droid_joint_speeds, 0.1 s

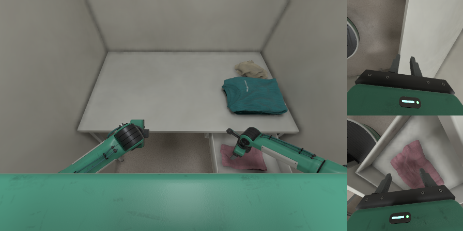R joints 17 52 -58 93 47 -63 -18, 416 -361 785, 0 1 -100, 84 -55 -1, 79. L joints 10 32 -47 130 3 -93 145, 438 145 1011, 53 1 -85, 85 0 53, 28. Torso joints 861. Base. Head 0 57. Camera 124 -1 1638, 54 0 -84, 0 -100 0

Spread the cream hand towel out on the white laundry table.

[-0.02, 0.08, 0.06, 0.14, 0.00, -0.04, 0.16, 0.28, 0.00, 0.00, 0.00, 0.00, 0.00, 0.00, 0.00, 0.74, 0.001, 0.000, 0.000, 0.00, 0.00, 0.00]
